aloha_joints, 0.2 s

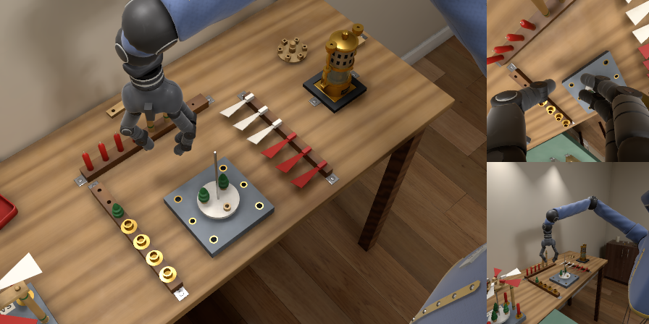R joints 124 8 -117 91 -67 37 -48, 757 86 1000, -7 2 -100, -76 -64 5, 40, tips 0 -32 177, 15 30 178, -15 31 178. Torso joints 553. Base. Camera 192 506 1972, 35 -42 -84, -76 -64 0
[2.168, 0.142, -2.044, 1.593, -1.174, 0.654, -0.842, 0.26, 0.000, -0.032, 0.177, 0.015, 0.030, 0.178, -0.015, 0.031, 0.178, 0.553, 0.000, 0.000, 0.000]

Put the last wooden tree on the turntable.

[2.137, 0.140, -2.012, 1.549, -1.214, 0.626, -0.586, 0.27, 0.000, -0.033, 0.176, 0.015, 0.030, 0.178, -0.015, 0.031, 0.178, 0.554, 0.000, 0.000, 0.000]
